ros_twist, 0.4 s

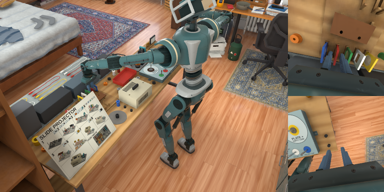R 391 -473 152, 1 0 -100, 26 -96 0, 31. L 473 548 57, 0 0 -100, -26 97 0, 24. Base. Camera -797 1195 1201, 55 -51 -67, -69 -73 -1

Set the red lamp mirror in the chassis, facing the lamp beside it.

right_twist: {linear: {x: 0.000, y: 0.000, z: 0.000}, angular: {x: 0.00, y: 0.00, z: 0.00}}
right_gripper: {position: 0.031}
left_twist: {linear: {x: 0.000, y: 0.001, z: -0.001}, angular: {x: 0.02, y: -0.01, z: 0.00}}
left_gripper: {position: 0.000}
cmd_vel: {linear: {x: 0.000, y: 0.000}, angular: {z: 0.000}}
